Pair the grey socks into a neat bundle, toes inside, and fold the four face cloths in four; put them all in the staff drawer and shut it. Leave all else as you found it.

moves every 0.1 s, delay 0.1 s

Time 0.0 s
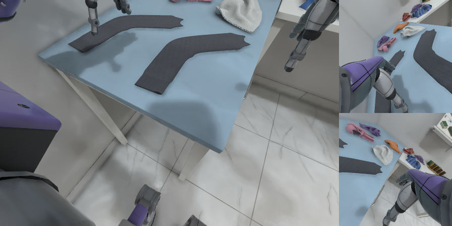C559 R567548316500600500549500587096t515488623i521606624m504606625r487607622e607521243 L466549346500600500451500413096t515512623i521394624m504394625r487393622e402549300 E530559

hold
E495490
E481465
E463432
E446402
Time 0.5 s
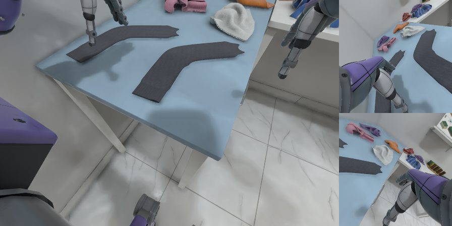C552 R561550318500600500543500590096t515488623i521606624m504606625r487607622e606523249 L458552342500600500457500410096t515512623i521394624m504394625r487393622e398551291 E526552

E438387
E439389
E450409
E469443
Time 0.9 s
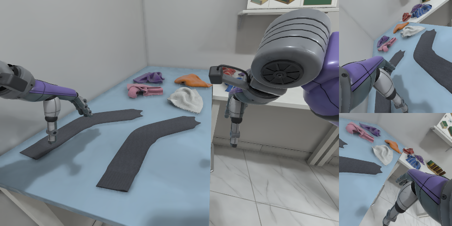C526 R537560327500600500519500598096t515488623i521606624m504606625r487607622e598533271 L432561323500600500481500402096t515512623i521394624m504394625r487393622e386561259 E512526

hold
hold
hold
hold
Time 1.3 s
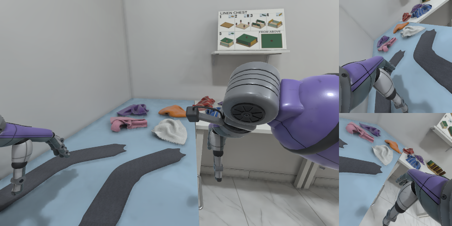C520 R531562328500600500513500599096t515488623i521606624m504606625r487607622e596535276 L426564319500600500487500401096t515512623i521394624m504394625r487393622e385563252 E509520

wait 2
E498500
E484502
E456504
E422507
E391510
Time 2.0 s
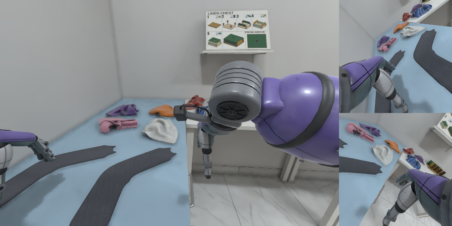C521 R516562331500600500499500600096t515488623i521606624m504606625r487607622e587535289 L414563307500600500502500400096t515512623i521394624m504394625r487393622e382563235 E500521

E369513
E360514
E363513
E379511
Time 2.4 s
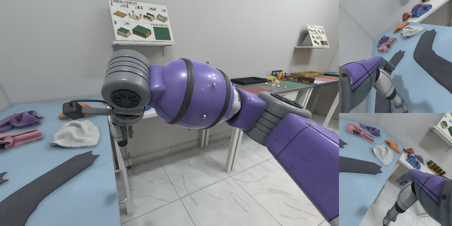C524 R458561322500600500444500583096t515488623i521606624m504606625r487607622e540534325 L385562245500600500556500417096t515512623i521394624m504394625r487393622e398561167 E467524

E408508
E445505
hold
hold
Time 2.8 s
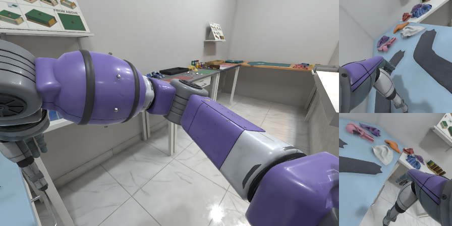C526 R431560303500600500421500562096t515488623i521606624m504606625r487607622e508533331 L385561208500600500579500438096t515512623i521394624m504394625r487393622e422561138 E449526

hold
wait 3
E502500
E514503
E538507
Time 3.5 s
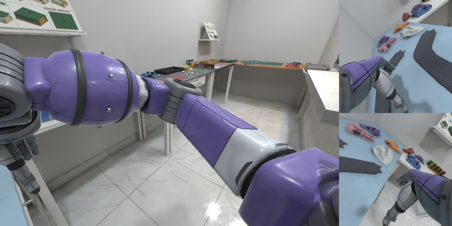C526 R430560302500600500421500561096t515488623i521606624m504606625r487607622e508533331 L385561207500600500579500439096t515512623i521394624m504394625r487393622e422561137 E449526

E569512
E600517
E627522
E646525
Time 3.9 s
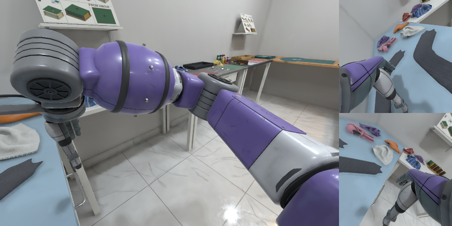C529 R456559321500600500443500582096t515488623i521606624m504606625r487607622e539532326 L385560244500600500557500418096t515512623i521394624m504394625r487393622e399560166 E466529

E656527
E657527
E647525
E630522
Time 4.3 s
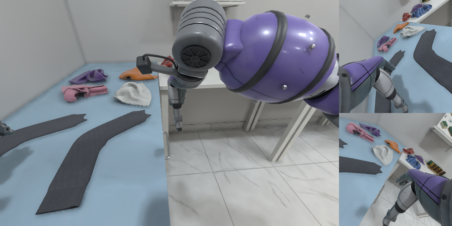C536 R524556331500600500506500600096t515488623i521606624m504606625r487607622e592529283 L420558314500600500494500400096t515512623i521394624m504394625r487393622e383557245 E504535

E604518
E572512
hold
hold
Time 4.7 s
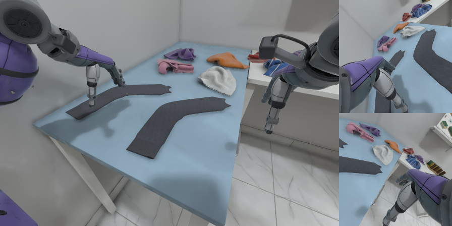C540 R566555313500600500548500588096t515488623i521606624m504606625r487607622e607528241 L465556342500600500452500412096t515512623i521394624m504394625r487393622e402555295 E529540

hold
hold
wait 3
R500499500 L500499500
R500494500e498504502 L500494500e496490498
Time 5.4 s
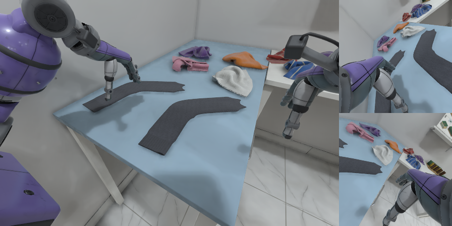C540 R568554311500600500551500586096t515488623i521606624m504606625r487607622e607528238 L468556344500600500449500414096t515512623i521394624m504394625r487393622e404555298 E531540

R500487500e496504504 L500488500e493479495
R499481500e494499503 L500481499e492472494
R499477499e494493502 L500477499e493468495
R500473499e493489503 L500473500e493464496
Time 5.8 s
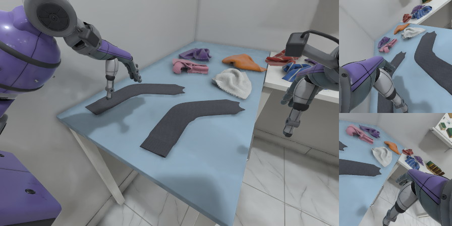C540 R569554312500600500551500586096t515488623i521606624m504606625r487607622e606533240 L469556345500600500449500414096t515512623i521394624m504394625r487393622e402550298 E531540

R500473500e493488503 L500473500e494466497
R500474501e494486502 L500473500501500499500e496469497
R500478500501500499500e495486501 L500477500e497474498
R500481500e496488501 L500480501e499478499
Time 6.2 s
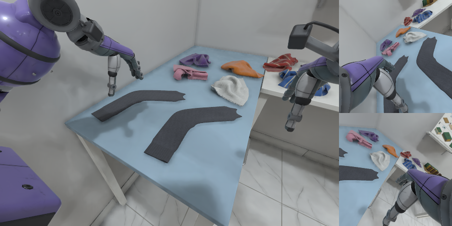C540 R570552314500600501551500586096t515488623i521606624m504606625r487607622e604537243 L470554347501600500449501414096t515512623i521394624m504394625r487393622e401546299 E531540

R500483500500500500500e495489501 L500483500e500481499
R500480501e495487501 L501480500e500479499
R500480500e495486501 L501480500e500478499
R500478500e494486501 L500478500e500477500
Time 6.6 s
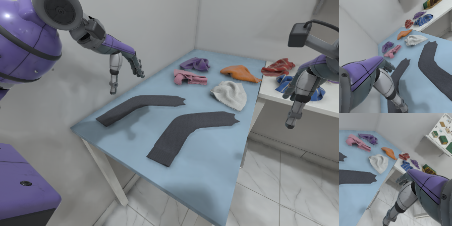C540 R571552316500600501551499586096t515488623i521606624m504606625r487607622e603540245 L471553348501600500449501414096t515512623i521394624m504394625r487393622e402545300 E531540

R500480500e494487502 L500479500e500478499
R500479500e493488502 L500479501e501479500
R500483500e493490501 L500483501e500479498
R500490501e494494500 L500489500e498482497
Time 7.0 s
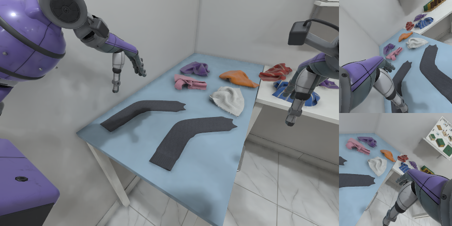C540 R572552318500600501551499586096t515488623i521606624m504606625r487607622e601544248 L472553350501600501449501414096t515512623i521394624m504394625r487393622e403545301 E531540

R500496501499500500500e494502502 L500496500499500501500e498489498
R500500500e496505503 Le500496500
hold
hold
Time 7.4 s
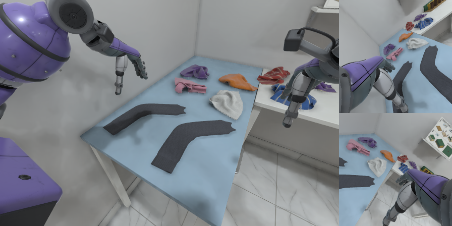C540 R573554318500600500551500586096t515488623i521606624m504606625r487607622e600548249 L473556351500600499449499414096t515512623i521394624m504394625r487393622e403546301 E531540

hold
hold
B500498500
B500494500
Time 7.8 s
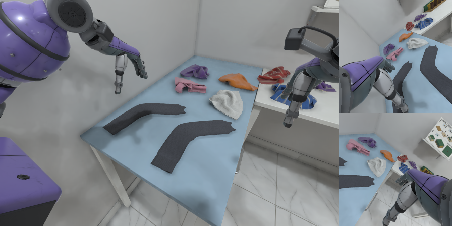C540 R573554318500600500551500586096t515488623i521606624m504606625r487607622e600548249 L473555351500600499449500414096t515512623i521394624m504394625r487393622e403546301 E531540

B500490500
B500485500
B500480500
B500476501
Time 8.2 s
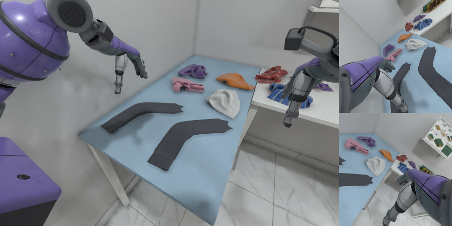C540 R573554318500600500551500586096t515488623i521606624m504606625r487607622e600548249 L473555351500600499449500414096t515512623i521394624m504394625r487393622e403546301 E531540

B500472501
B500470500
B500467500
B500465501
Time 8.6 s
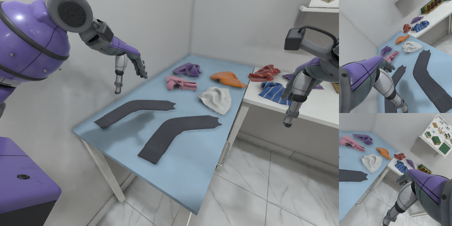C540 R573554318500600500551500586096t515488623i521606624m504606625r487607622e600548249 L473555351500600499449500414096t515512623i521394624m504394625r487393622e403546301 E531540

B500464501
B500463500
B500462500
B500463501
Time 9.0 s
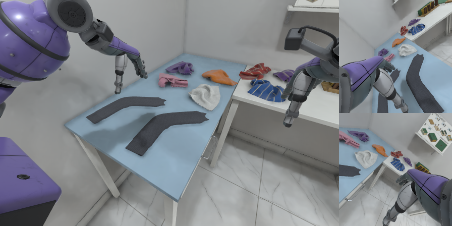C540 R573554318500600500551500586096t515488623i521606624m504606625r487607622e600548249 L473555351500600500449500414096t515512623i521394624m504394625r487393622e403546301 E531540

B500464501
B500465500
B500468500
B500471501
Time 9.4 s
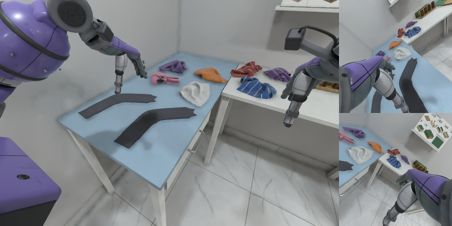C540 R573554318500600500551500586096t515488623i521606624m504606625r487607622e600548249 L473555351500600500449500414096t515512623i521394624m504394625r487393622e403546302 E531540

B500475501
B500477500
B500482500
B500486500
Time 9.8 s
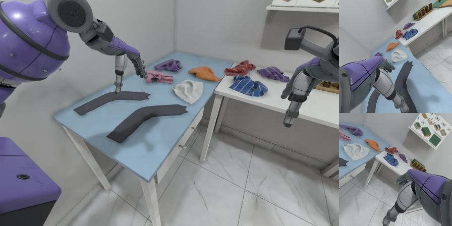C540 R573554318500600500551500586096t515488623i521606624m504606625r487607622e600548249 L473555351500600500449500414096t515512623i521394624m504394625r487393622e402546302 E531540

B500491500
B500496500
B501498502
B502497505
